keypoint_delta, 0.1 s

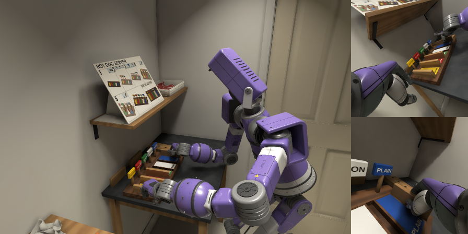R -39 748 1309, -30 89 35, -4 -37 93, 18, tips 20 56 116, 19 91 125, 4 87 127, -13 79 122. L -115 665 799, -20 94 29, 54 35 -77, 28, tips 14 -25 125, 21 -68 125, 4 -68 125, -13 -69 122. Base. Camera 792, -1 34 94, 100 2 0

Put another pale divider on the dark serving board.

R500500500500506486499495515t497489505i499504500m500505501r500507500 L500500500t500500500i500500500m500500500r500500500 B500500500
